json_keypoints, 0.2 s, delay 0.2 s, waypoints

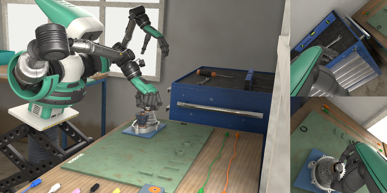R 513 -43 80, -1 0 -100, 99 -12 -1, 13, tips 17 27 107, 18 66 107, 7 44 66, -10 42 59, -21 41 53. L 379 330 266, 0 0 -100, -100 0 0, 96, tips 15 12 123, 21 -106 124, 4 -106 125, -13 -107 122, -28 -104 102. Base. Camera 962 -1169 422, -37 90 -23, 92 39 5
{"right": {"points": [513.3, -43.7, 200.1, 496.5, -41.2, 80.2, 528.8, -45.2, 80.0], "thumb": [17.4, 27.2, 106.7], "index": [17.5, 65.8, 107.5], "middle": [6.7, 43.7, 66.4], "ring": [-9.8, 42.1, 58.8], "little": [-21.5, 40.5, 53.4]}, "left": {"points": [379.4, 329.8, 386.0, 321.4, 329.8, 266.0, 437.4, 329.8, 266.0], "thumb": [15.0, 12.0, 123.1], "index": [21.1, -105.7, 124.2], "middle": [4.0, -106.2, 125.3], "ring": [-12.5, -106.9, 121.5], "little": [-28.1, -104.4, 102.2]}, "base": [0.0, 0.0, 0.000]}

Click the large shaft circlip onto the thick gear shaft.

{"right": {"points": [513.7, -43.0, 201.7, 495.5, -40.9, 81.8, 530.3, -45.3, 81.6], "thumb": [17.3, 25.1, 106.9], "index": [17.4, 67.7, 107.7], "middle": [6.7, 43.7, 66.2], "ring": [-9.8, 41.1, 58.8], "little": [-21.1, 40.5, 53.3]}, "left": {"points": [379.3, 329.6, 385.7, 321.2, 329.6, 265.7, 437.2, 329.6, 265.7]}, "base": [0.1, 0.4, 0.000]}
